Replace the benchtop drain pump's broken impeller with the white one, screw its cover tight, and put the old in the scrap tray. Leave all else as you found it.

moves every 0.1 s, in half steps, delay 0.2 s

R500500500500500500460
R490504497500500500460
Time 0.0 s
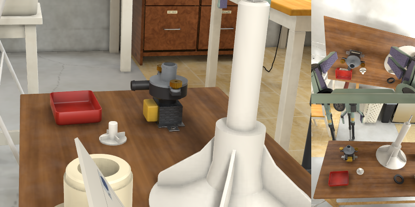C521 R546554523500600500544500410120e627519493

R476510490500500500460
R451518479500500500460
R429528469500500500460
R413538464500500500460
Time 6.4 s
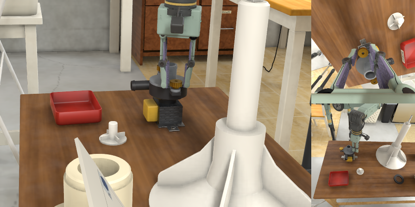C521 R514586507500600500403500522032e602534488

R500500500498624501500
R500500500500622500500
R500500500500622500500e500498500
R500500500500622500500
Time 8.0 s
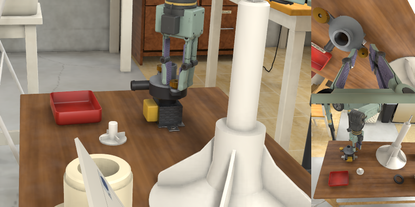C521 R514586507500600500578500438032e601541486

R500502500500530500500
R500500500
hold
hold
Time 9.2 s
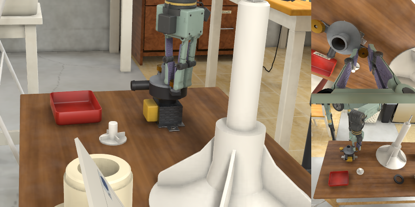C521 R514586507500600500579500439024e601539487

R500500500500376500500
R500500500500376500500
R500500500500374500500
R500500500500376500500
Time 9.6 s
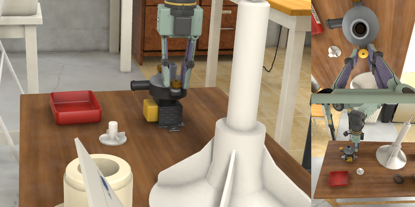C521 R514586507500600500597500523024e602533488

R501500502500376500500e502490503
R501500502500378500500
R501500502500376500500e500500500
R501500502500376500500e499504498
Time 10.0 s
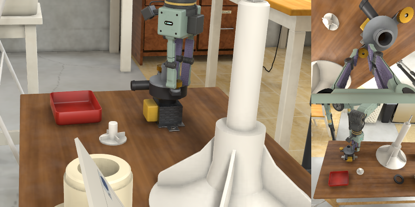C521 R514586507500600500542500591024e603528489

R501498502500376500500e502502499
R501498502500378500500e499506498
R501498502500376500500
R500498503500374500500e502502499
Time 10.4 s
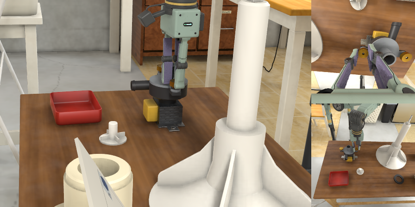C521 R514586507500600500456500590024e603527490

R498498501500376500500e499502498
R498498501500378500500e497502500
R498498501500378500500e500502500
R498498501500376500500
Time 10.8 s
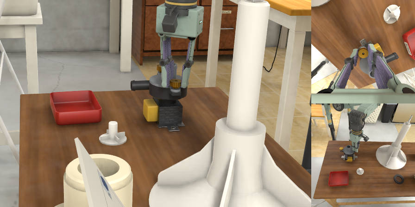C521 R514586507500600500402500521024e603528489

R498498501500384500500
R500498500500428500500e502482506
R500498500500470500500
hold
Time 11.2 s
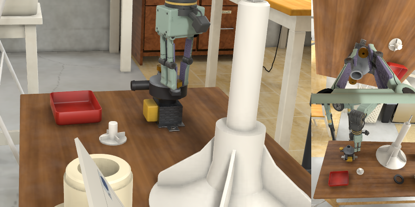C521 R514586507500600500419500441024e603525490

hold
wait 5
R500496500500500500510
R500496500500500500508
hold
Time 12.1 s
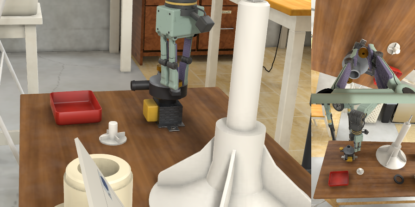C521 R514586507500600500422500437024e603524491

hold
R500502500500528500500
R500502500500574500500
R500502500500608500500
